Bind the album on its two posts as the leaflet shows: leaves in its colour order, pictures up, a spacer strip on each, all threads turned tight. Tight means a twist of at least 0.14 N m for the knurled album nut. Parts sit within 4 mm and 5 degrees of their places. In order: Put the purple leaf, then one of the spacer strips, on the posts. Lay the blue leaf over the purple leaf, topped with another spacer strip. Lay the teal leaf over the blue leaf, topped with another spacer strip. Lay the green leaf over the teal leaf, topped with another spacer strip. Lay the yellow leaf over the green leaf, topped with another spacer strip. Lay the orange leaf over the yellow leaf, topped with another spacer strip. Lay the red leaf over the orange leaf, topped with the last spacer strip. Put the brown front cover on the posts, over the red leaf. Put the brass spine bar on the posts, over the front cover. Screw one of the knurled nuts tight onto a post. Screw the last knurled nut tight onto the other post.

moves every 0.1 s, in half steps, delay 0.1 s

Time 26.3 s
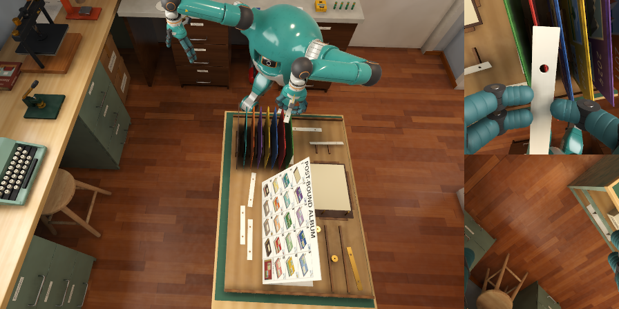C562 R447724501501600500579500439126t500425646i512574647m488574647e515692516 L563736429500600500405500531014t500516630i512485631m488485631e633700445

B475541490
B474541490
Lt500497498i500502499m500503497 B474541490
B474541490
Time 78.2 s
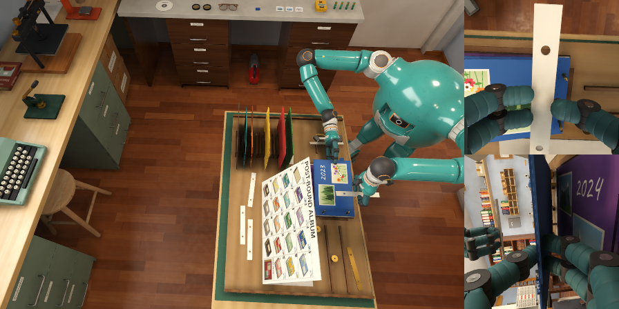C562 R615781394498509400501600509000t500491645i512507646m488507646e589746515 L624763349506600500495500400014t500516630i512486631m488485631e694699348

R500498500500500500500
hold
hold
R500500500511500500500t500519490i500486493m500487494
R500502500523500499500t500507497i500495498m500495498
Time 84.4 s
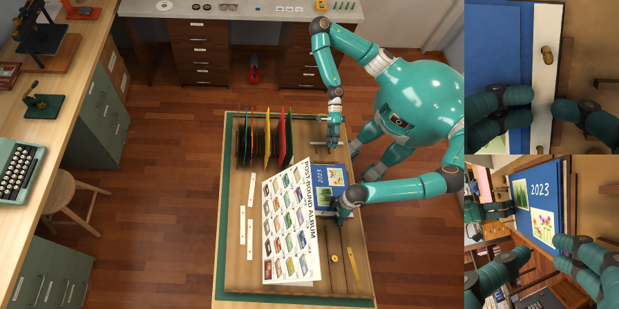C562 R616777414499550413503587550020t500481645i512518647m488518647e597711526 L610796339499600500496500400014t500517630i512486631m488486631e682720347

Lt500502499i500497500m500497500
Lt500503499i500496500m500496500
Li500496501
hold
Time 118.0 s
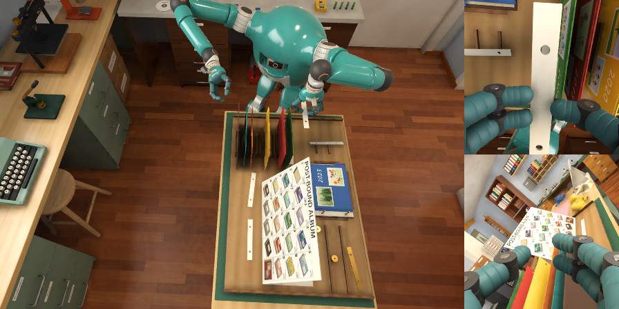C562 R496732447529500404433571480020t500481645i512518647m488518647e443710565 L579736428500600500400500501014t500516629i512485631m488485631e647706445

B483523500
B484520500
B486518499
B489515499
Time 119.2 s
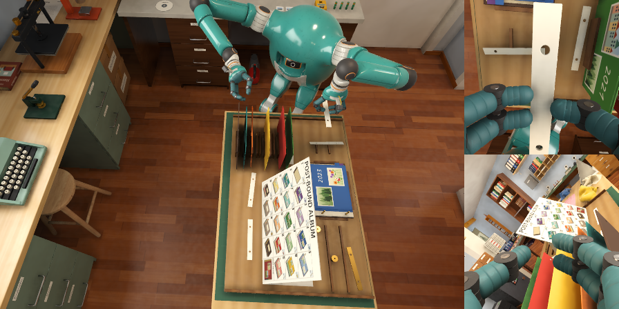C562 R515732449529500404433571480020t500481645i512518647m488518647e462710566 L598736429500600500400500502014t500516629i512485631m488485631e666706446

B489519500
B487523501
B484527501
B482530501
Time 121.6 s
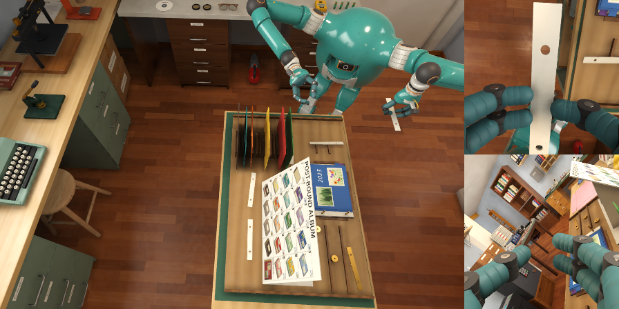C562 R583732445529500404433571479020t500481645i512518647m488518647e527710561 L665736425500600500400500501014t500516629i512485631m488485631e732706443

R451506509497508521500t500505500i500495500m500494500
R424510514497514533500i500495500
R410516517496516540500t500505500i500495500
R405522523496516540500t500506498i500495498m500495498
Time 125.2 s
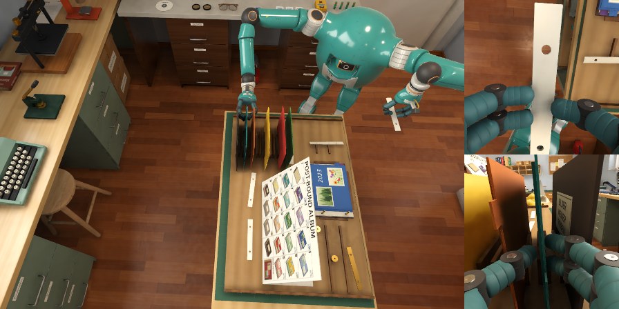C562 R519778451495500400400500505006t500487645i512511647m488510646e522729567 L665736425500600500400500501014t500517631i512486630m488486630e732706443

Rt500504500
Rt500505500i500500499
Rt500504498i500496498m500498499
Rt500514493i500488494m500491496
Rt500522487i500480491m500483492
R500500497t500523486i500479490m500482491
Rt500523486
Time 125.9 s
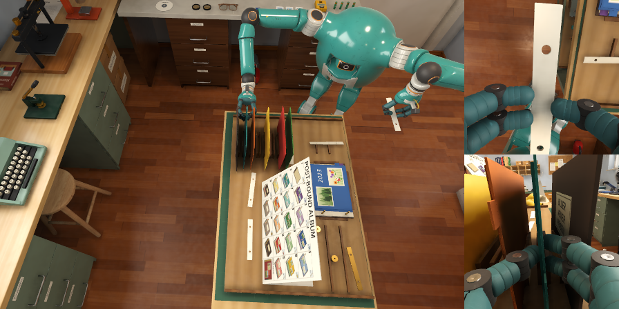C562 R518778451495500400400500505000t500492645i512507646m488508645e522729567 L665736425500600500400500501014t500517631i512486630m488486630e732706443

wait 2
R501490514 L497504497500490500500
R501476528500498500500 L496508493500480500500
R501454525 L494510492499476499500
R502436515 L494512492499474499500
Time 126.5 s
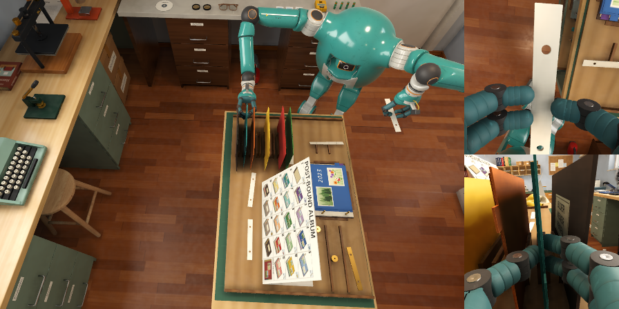C562 R518774455495500400400500505000t500492645i512507646m488508645e522726573 L665737424500600500400500491014t500517631i512486630m488486630e731706442

R502414507 L491516489500464500500
R501398501e510466545 L490520485499454499500
R500388500499498499500e513462542 L487522482500444497500
R500388500 L482524481500440497500t500496497i500502499m500502500
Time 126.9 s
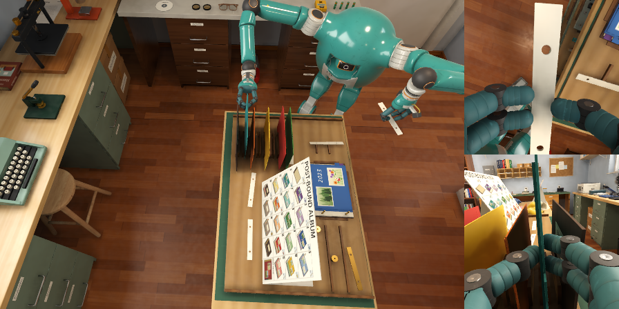C562 R519755456496500400400499504000t500492645i512507646m488508645e524719582 L663741422501600499407501463014t500517631i512486630m488486630e729707441

R500390500 L482526481499436499500
R500398500 L484528479497436497500
R501414501 L485528478499436499500e483496495
R500436500 L484528479499434499500
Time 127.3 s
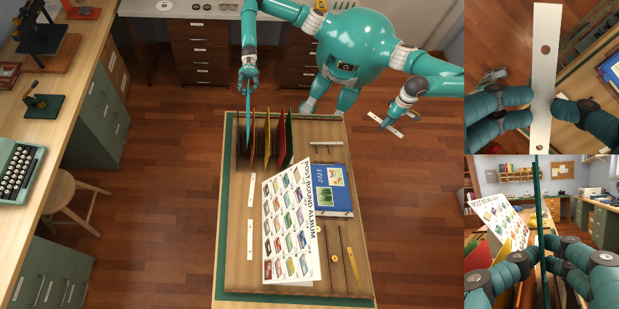C562 R519732456496500400400500504000t500492645i512507646m488508645e526715588 L659747417503600500434502425014t500516630i512485631m488485631e725707440

R500466500 L484526479499434499500
L485528478499434499500
L484528479499436499500
L484526479500436497500
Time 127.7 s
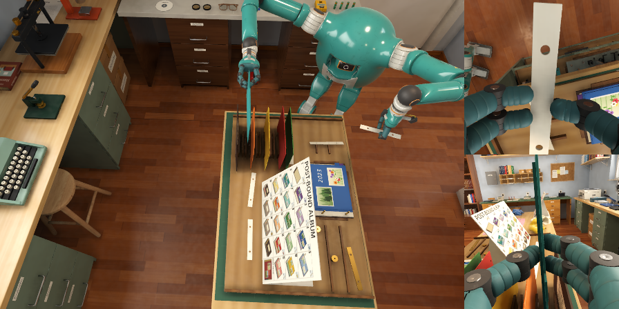C562 R519726456496500400400500504000t500492645i512507646m488508645e527714589 L656752413504600501478502403014t500516630i512485631m488485631e721708438

L484526479500436497500
L484526479499438499500
L487524482497444497500e481498496
L490520485499450499500
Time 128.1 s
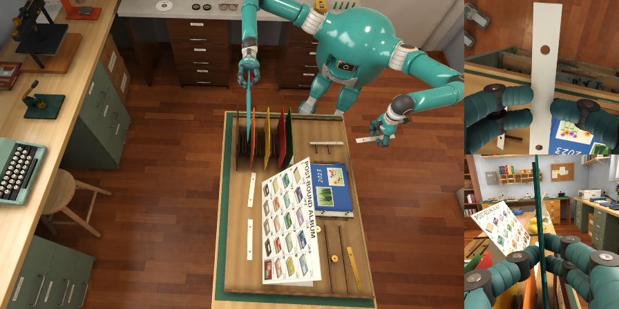C562 R519726456496500400400500504000t500492645i512507646m488508645e527714589 L652758408505600503524501403014t500516630i512485631m488485631e716709436

L490514488499460499500
L493512490499472499500
L494510492500476500500
L496508493500478500500
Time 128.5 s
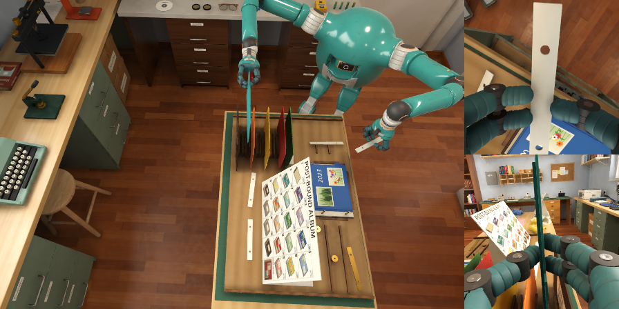C562 R519726456496500400400500504000t500492645i512507646m488508645e527714589 L650761406506600503549500413014t500516630i512485631m488485631e714709436

L497506497500486500500
hold
L500500500
hold
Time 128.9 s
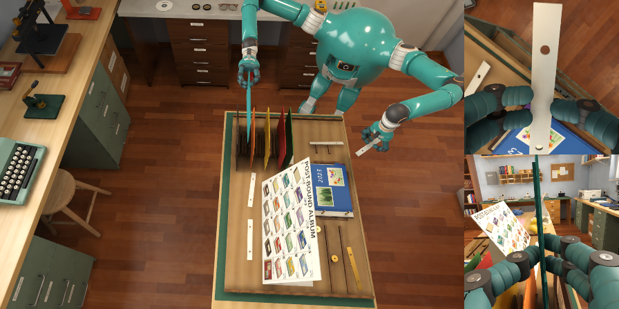C562 R519726456496500400400500504000t500492645i512507646m488508645e527714589 L650762405506600504557500418014t500516630i512485631m488485631e713709435

R506498500
R523492499499498499500
R545486498499494499500
R568478498500492500500
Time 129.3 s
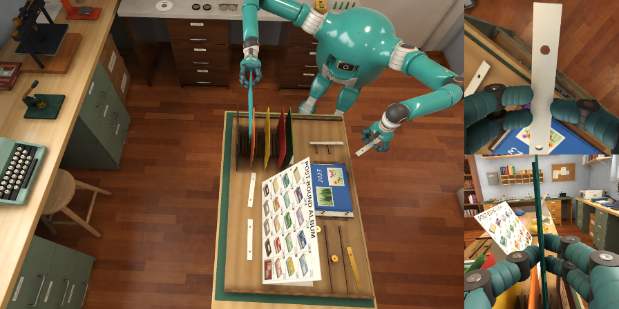C562 R523725456498500400400500502000t500492645i512507646m488508645e527713589 L650762405506600504556500417014t500516630i512485631m488485631e713709435

R583474498500490500500e504488498
R595470498500488500500e503490497
R599472499500486500500e504486493
R602468499497486500500e504482490
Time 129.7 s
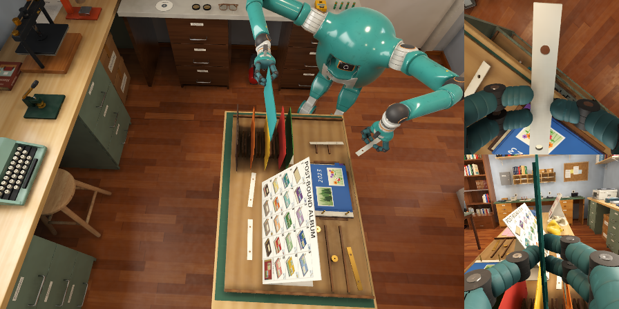C562 R543719456507500400400500493000t500492645i512507647m488508645e528710588 L650762405506600504556500417014t500516630i512485631m488485631e713709435

R599470499499486499500e505480483
R598470498500486500500e506476479
R600468498500486500500e508474474
R600468498499486499500e509472470
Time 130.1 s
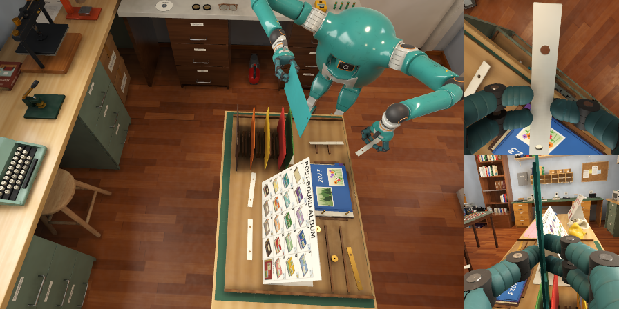C562 R565713456516500401401500484000t500492645i512507647m488508645e529705584 L650762405506600504556500417014t500516630i512485631m488485631e713709435

R599468499499486499500e513468466
R593470499500488500500e514464467
R586472498499488501500
R572478499497490500500i500479489m500484493
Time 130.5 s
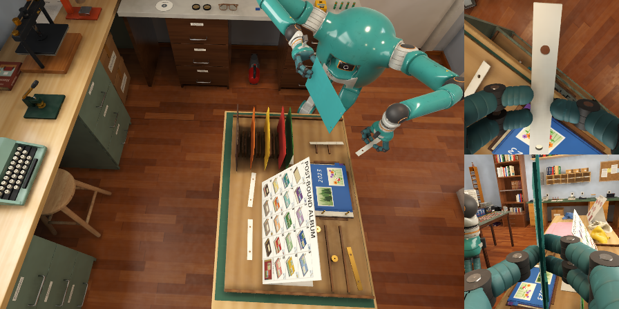C562 R585707456525500403403500475000t500492644i512507647m488508645e532697577 L650762405506600504556500417014t500516630i512485631m488485631e713709435

R554482498499492499500e509486476
R530490500e504496487
Re500502494
hold
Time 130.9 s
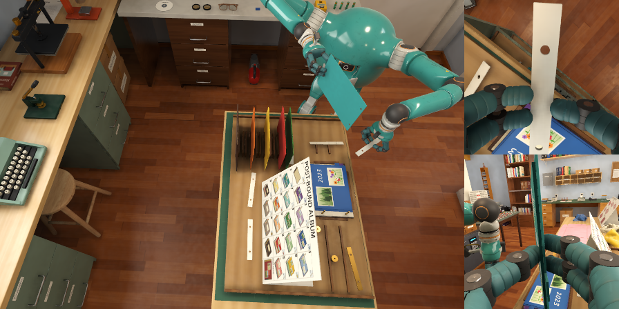C562 R593705456529500404404500471000t500492644i512507647m488508645e534695573 L650762405506600504556500417014t500516630i512485631m488485631e713709435

hold
hold
hold
hold
B500503498
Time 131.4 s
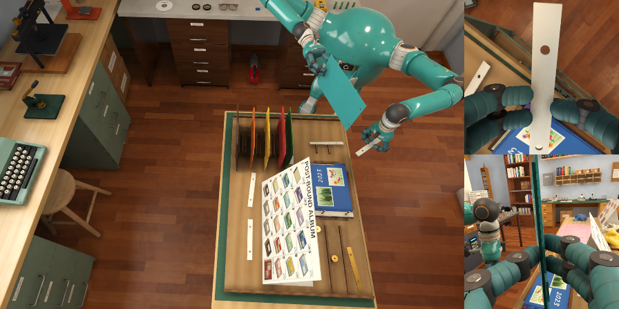C562 R592705456529500404404500471000t500492644i512507647m488508645e533695573 L650762405506600504556500417014t500516630i512485631m488485631e713709435

B500506495
B500510492
B500513490
B500517488
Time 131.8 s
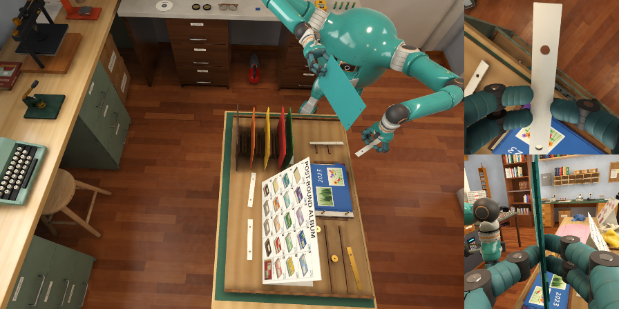C562 R593705455527500404404500473000t500492644i512507647m488508645e537695574 L650762403506600504555500416014t500516630i512485631m488485631e714709432

B500520485
B500523483
B500525481
B500527479
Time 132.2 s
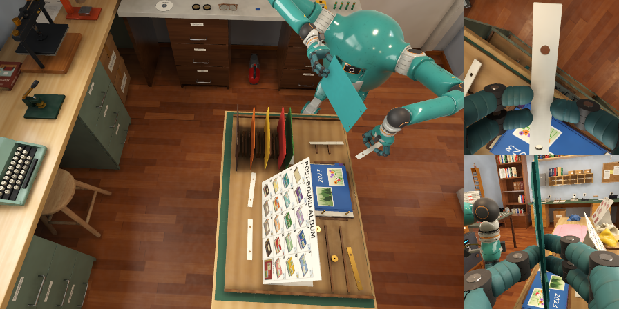C562 R596705454522500402402500478000t500492644i512507647m488508645e546695575 L650762399506600504550500414014t500516630i512485631m488485631e715709425

B501530477
B501532476
B500534475
B500536473
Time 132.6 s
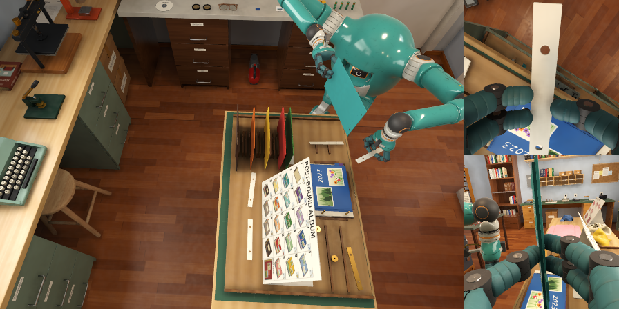C562 R600705451515500401401500485000t500492644i512507647m488508645e558695575 L649762392506600503544500410014t500516630i512485631m488485631e717709414

B500537472
B501538471
B501539471
B501539470
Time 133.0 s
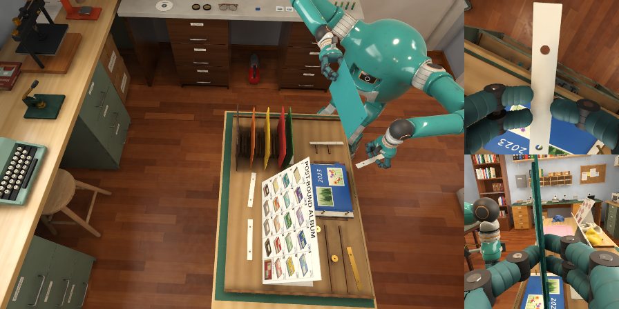C562 R604705447506500400400500494000t500492644i512507647m488508645e573695575 L648762385506600503536500407014t500516630i512485631m488485631e717709400

B500539470
B500540470
B501539471
B501538471
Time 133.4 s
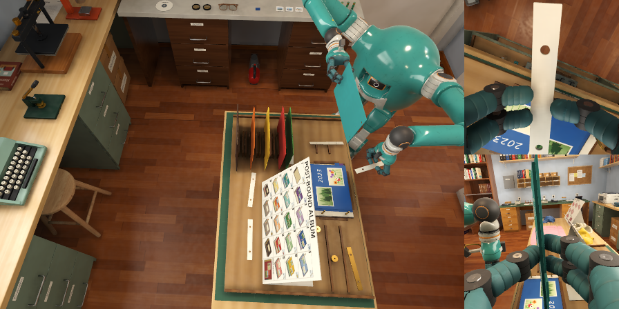C562 R608705444497500400400500503000t500492644i512507647m488508645e589695574 L647762378507600502528500404014t500516630i512485631m488485631e716709386

B501537472
B500536473
B500535474
B500533475
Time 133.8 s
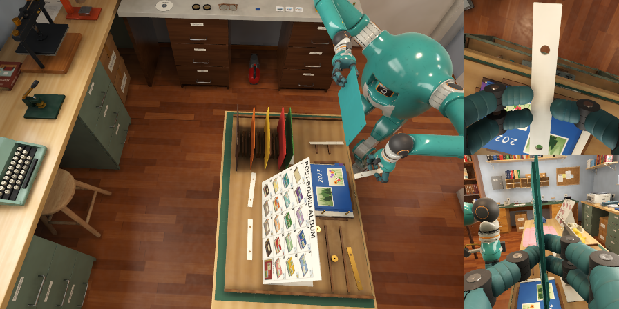C562 R611705440489500401401500511000t500492644i512507647m488508645e603695571 L644762371507600501520500402014t500516630i512485631m488485631e715709374

B500531477
B500528479
B501525481
B501523482
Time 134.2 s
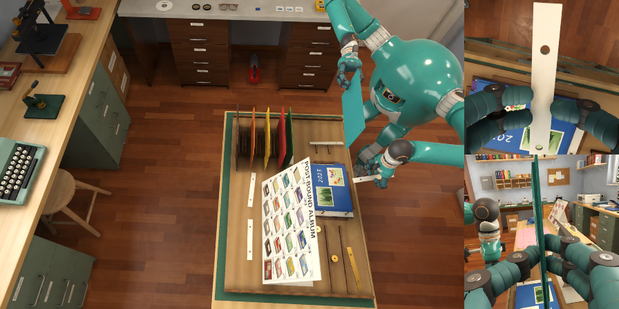C562 R614705436483500401401500517000t500492644i512507647m488508645e614695568 L642762365507600501513500401014t500516630i512485631m488485631e712709364

B500520485
B500517487
B500514490
B500511492
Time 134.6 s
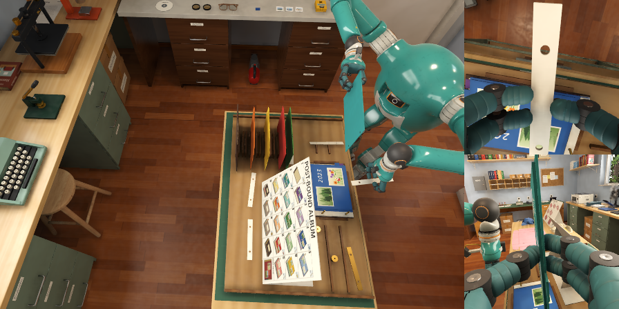C562 R615705434479500402402500521000t500492644i512507647m488508645e620695565 L641762362507600501509500400014t500516630i512485631m488485631e711709358

B500507494
B500504497
B501503498
B503508494
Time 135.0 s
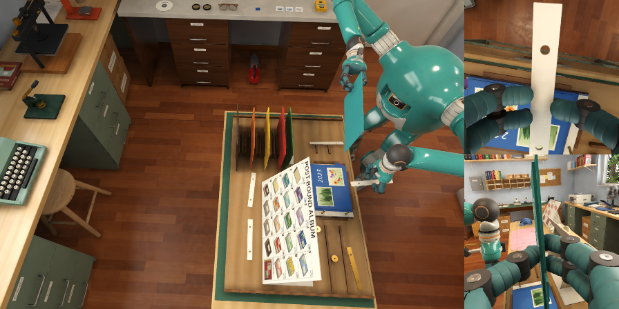C562 R615705433478500403403500522000t500492644i512507647m488508645e622695564 L640762361507600501508500400014t500516630i512485631m488485631e710709356

B507515487
B512523481
B515529477
B516531475
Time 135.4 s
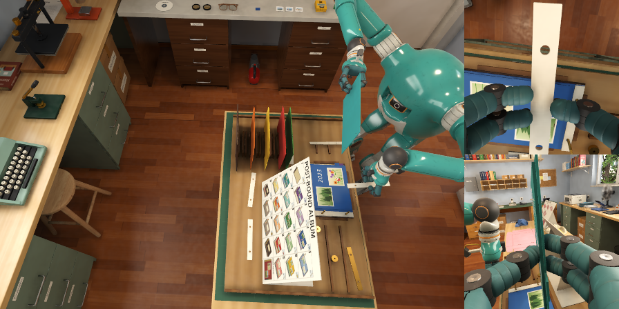C562 R613705430473500404404500527000t500492644i512507647m488508645e626695560 L634762356507600500503500400014t500516630i512485631m488485631e703709347

B515530475
B513527478
B511521482
B507514488
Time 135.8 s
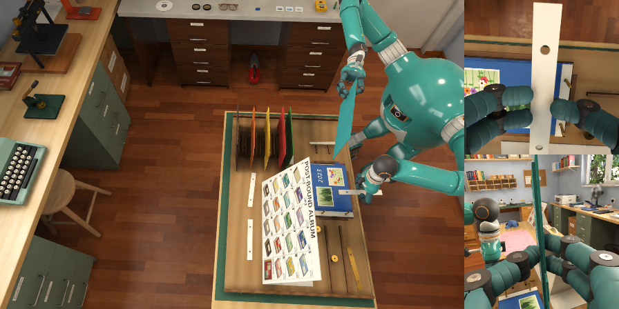C562 R609705424466500406406500534000t500492644i512507647m488508645e631695554 L625762349507600500496500400014t500516630i512485631m488485631e694709336

hold
Rt500522487i500478488m500483492
hold
hold
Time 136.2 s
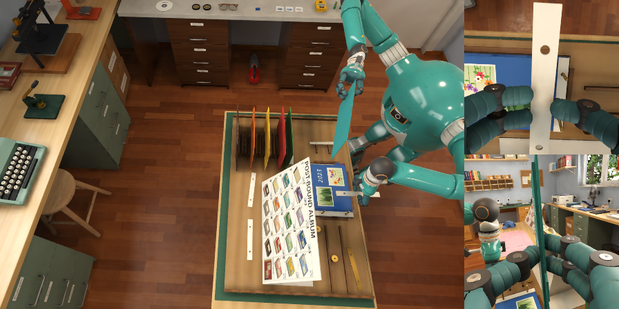C562 R608705424466500406406500534000t500492644i512507646m488508645e632695553 L624762349507600500496500400014t500516630i512485631m488485631e693709335

hold
hold
hold
hold
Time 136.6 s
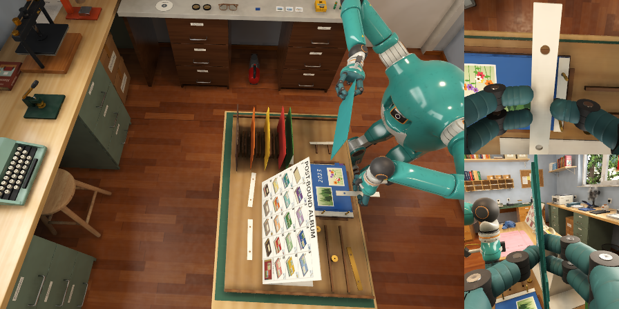C562 R608705424466500406406500534000t500492644i512507646m488508645e632695553 L624762349507600500496500400014t500516630i512485631m488485631e693709335

R493518510495496485500
R487538520493492469500
R480552530490488458500
R480554533488486454500
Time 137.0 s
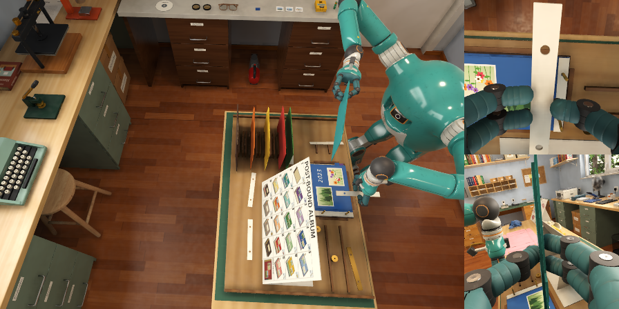C562 R606711427471502404406520529000t500492644i512507646m488508645e630703558 L624762349507600500496500400014t500516630i512485631m488485631e693709335

R480554530490488455500
R483546528493488461500
R485542525492490465500
R487540520492490468500
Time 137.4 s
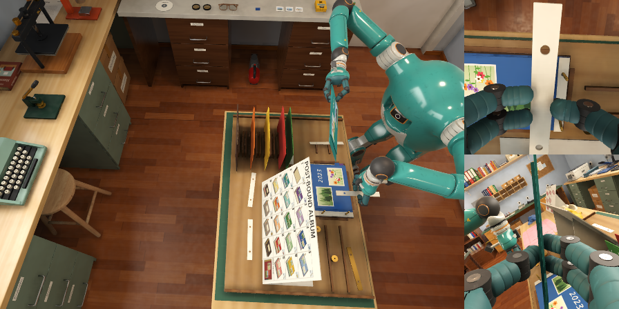C562 R602722433480504402415549519000t500492644i512507646m488508645e629716564 L624762349507600500496500400014t500516630i512485631m488485631e693709335

R488538519493492469500
R488536519495492470500
R488540519495492468500
R488548519492490462500
